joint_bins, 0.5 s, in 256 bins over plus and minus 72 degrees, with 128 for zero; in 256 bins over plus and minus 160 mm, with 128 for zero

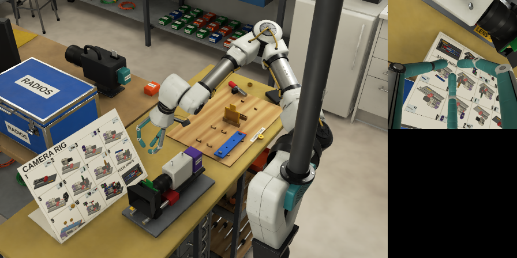R joints 120 39 -111 130 85 -69 3, 536 -57 219, 35 9 -93, 1 100 10, 19, tips 0 -16 199, 14 8 199, -14 8 199. Torso joints 402. Base. Camera -286 839 1300, 44 -63 -64, -82 -58 1

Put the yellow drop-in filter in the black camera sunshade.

128 153 113 136 100 126 118 29 128 128 128 129 128 128 128 128 128 128 128 128 128
